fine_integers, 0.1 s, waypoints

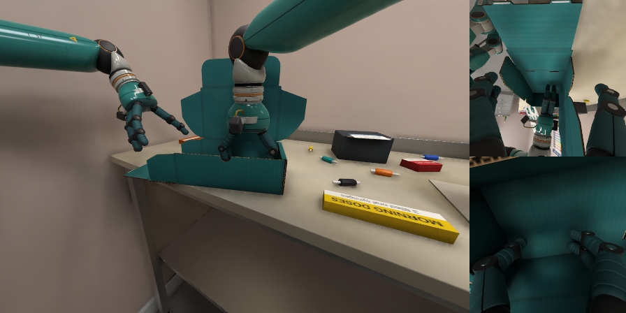R 530 139 20, 12 2 -99, -7 100 2, 65, tips 0 -42 145, 12 40 146, -12 40 146. L 494 344 81, 6 -60 -79, 99 11 -1, 126, tips 0 84 140, 12 -83 141, -12 -83 141. Base. Head 22 19. Camera 191 35 162, 88 35 -32, 37 -93 0
53033,13865,2001,-991,30201,308,6491,0,-4212,14541,1151,3951,14586,-1152,4027,14646,49376,34399,8132,17321,19352,-5939,12610,0,8358,14036,1152,-8288,14149,-1151,-8266,14143,0,0,0,3822,3251

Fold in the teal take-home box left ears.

53000,13882,1607,-796,30234,170,6539,0,-4112,14528,1152,4067,14633,-1151,4062,14648,48486,33159,6418,17706,19032,-6067,12610,0,8341,13959,1151,-8364,14174,-1152,-8313,14168,-7,50,3,3792,3251
